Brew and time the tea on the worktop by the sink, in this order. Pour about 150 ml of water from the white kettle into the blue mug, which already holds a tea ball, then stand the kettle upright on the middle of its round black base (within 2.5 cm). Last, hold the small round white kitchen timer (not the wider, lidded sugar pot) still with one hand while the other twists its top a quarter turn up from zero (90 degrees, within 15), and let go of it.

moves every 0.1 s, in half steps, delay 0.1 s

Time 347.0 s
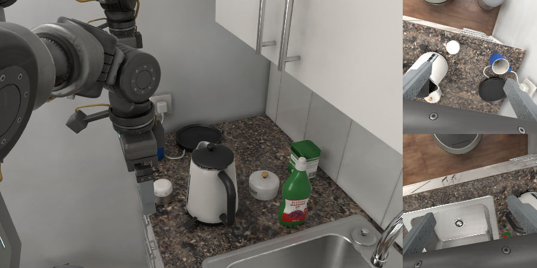C533 R471605367500600500469500595110e454524299 L450600470500600500469500595110e389531450

hold
R500496500 L500496500
R500484500e500486500 L500486500e500486500
R500470500e500470500 L500470500e500470500
R498456499e500456500 L501454498e500456500
R499446498e496450499 L499444498e502450494
R499444498e496450499 L499444498e502448494
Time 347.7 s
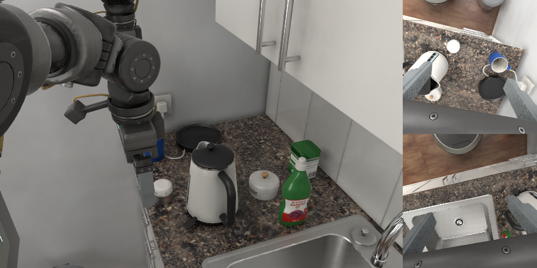C533 R471599367500600500469500595110e453516299 L450593470500600500469500595110e389524449

R501446498e496452499 L500446500e501450496
R500452500e500454500 L500452500e501454498
R502454501e500454500 L500456500e500454500
R500458500e502456501 L500458500e499456502
R500456500e500456500 L500456500e500456500
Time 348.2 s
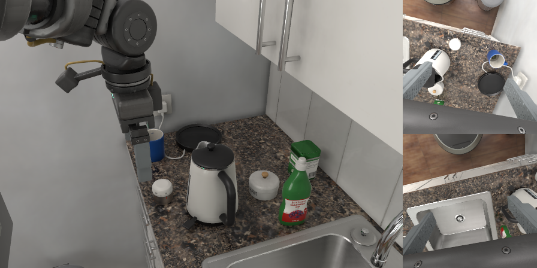C533 R471586367500600500469500595110e453505299 L450581470500600500469500595110e389512448

R498458499e502456501 L500456500e499456502
R501456498e500454500 L501454498e500454500
R501456498e500454500 L501454498e499454502
R500460500e504454501 L500460500e498456506
R500472500e508464502 L500474500e497468510
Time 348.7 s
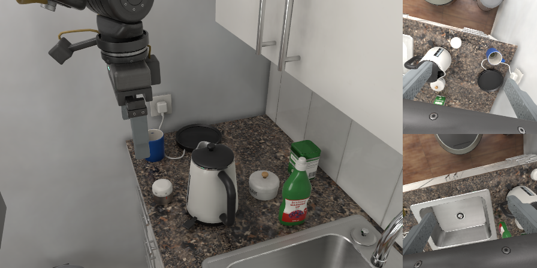C533 R471575367500600500469500595110e453493299 L450569470500600500469500595110e389501449

hold
L500498500
hold
hold
hold
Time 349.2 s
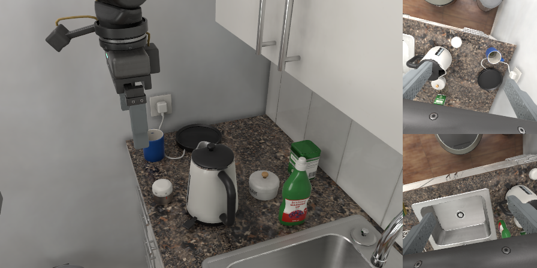C533 R471573367500600500469500595110e454491299 L450567470500600500469500595110e389499450

L498508506497506487500
L498518514495512474495
L498528524490518460500
L496532530490522452494
L496534530491522448500
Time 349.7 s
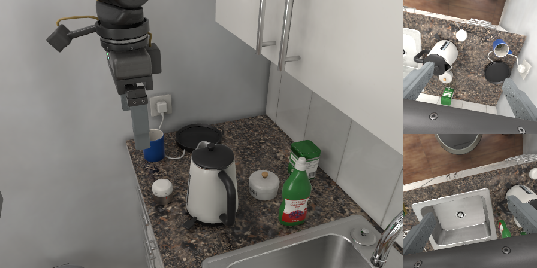C533 R471573367500600500469500595110e454491299 L450571473519598495478509597101e371510463

L499532529493522447497
L502530525495520447500
L503528521497520450497
L502522515498514462500
R500500500 L501514511498508475500e485608533
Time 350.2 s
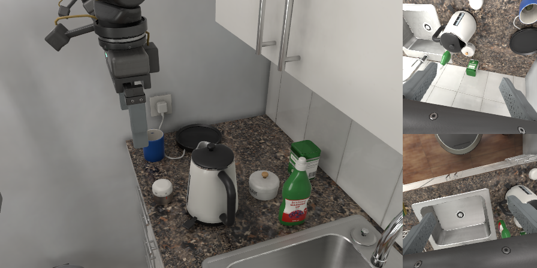C533 R471573367500600500469500595110e454491299 L449579480557581484502518598096e350545479

L500508508500504485500
L498506506501504488500
L499506504501504488500
L504504501501504488500e507558512
L506504502501504488500e486520498
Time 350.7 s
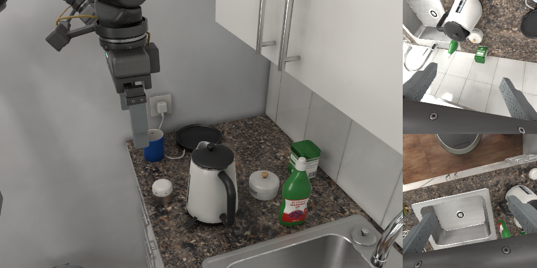C533 R471573367500600500469500595110e454491299 L449581482567572481509517598096e351564484

L500508506501504488497
L500516506507504481500
L508524502515506473500
L521536489531504477500
L537540477543502486497
